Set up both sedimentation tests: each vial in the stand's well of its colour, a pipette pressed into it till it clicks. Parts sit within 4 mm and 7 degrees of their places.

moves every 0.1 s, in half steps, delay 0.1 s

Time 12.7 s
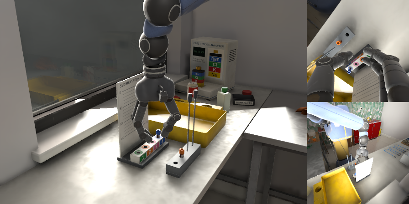C521 R503595438502600505401502484028t500474677i515525678m485525678e586466489

R568496485501530499500
R575506501501530499500e532506534
R558520506501522499500e522512526
R537526504501510499500e509522519
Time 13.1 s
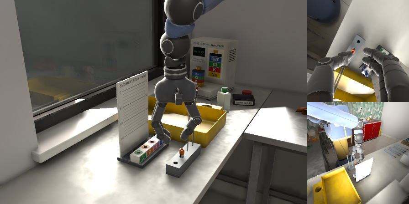C521 R516595437502600506400502503028t500474677i515525678m485524678e591466494

R518520499
hold
hold
hold
hold
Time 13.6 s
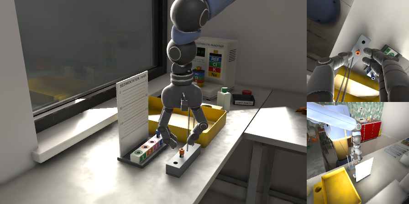C521 R520599438503600506400503506028t500474677i515525678m485524678e593468497

hold
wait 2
R501512499
R500524500
R500530500
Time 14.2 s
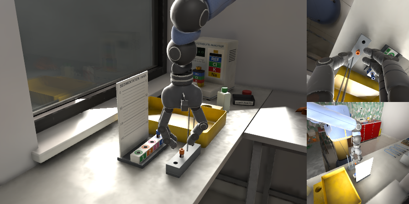C521 R520601438503600506400503506028t500474677i515525678m485524678e592471497

R500528500
R501524499
R502516496
R502506496
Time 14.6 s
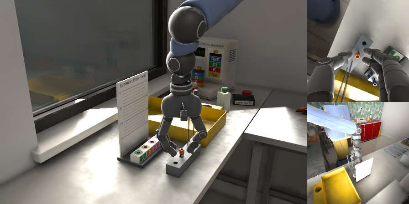C521 R520608439503600506400503506028t500474677i515525678m485524678e591475497

hold
hold
Rt500507500m500496501
R500498497
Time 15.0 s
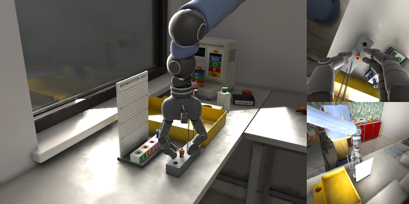C521 R520608438503600506400503506026t500475677i515525678m485524678e591475497

Rt500507500m500496501
Rt500505500m500495501
Rm500495500
Rm500494499
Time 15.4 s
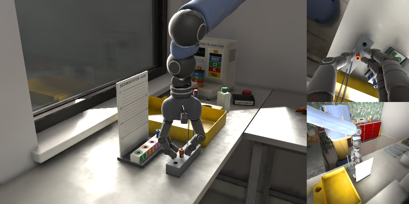C521 R520608438503600506400503506016t500483677i515525678m485518680e591475497

Rm500493499
Rm500494499
Rt500501499m500493498
Rt500502499m500492497
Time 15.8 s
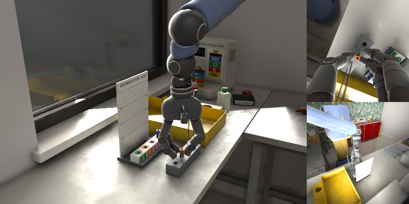C521 R520608438503600506400503506014t500483677i515525678m485513679e591475497

Rt500503498m500491496
Rt500504498m500491496
R500496497t500506498
R500486497t500507498e501492499
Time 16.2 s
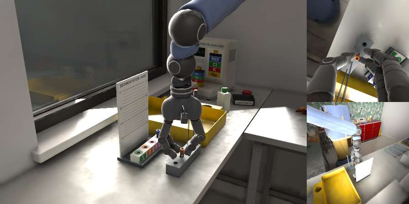C521 R520608438503600506400503506013t500483677i515525678m485511678e591475497

R500474497e506482497
R500462497
R501454499
R501458499
